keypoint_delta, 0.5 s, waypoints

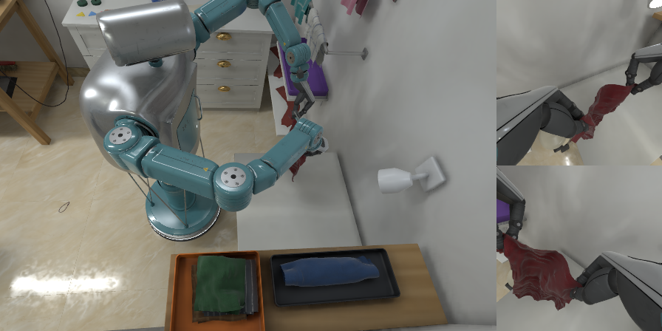R 274 774 526, -20 96 21, 97 18 15, 0, tips 14 41 125, 19 51 126, 5 47 124. L 244 759 683, -37 78 -51, -90 -43 1, 0, tips 15 -43 124, 20 -52 126, 5 -48 126. Base. Camera 1079, 7 86 51, 100 -8 0

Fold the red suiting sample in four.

R486486502501503488501503486t503520493i501486494m500495498 L487480483527540560529534562t501483493i499514494m500507496 B500500500
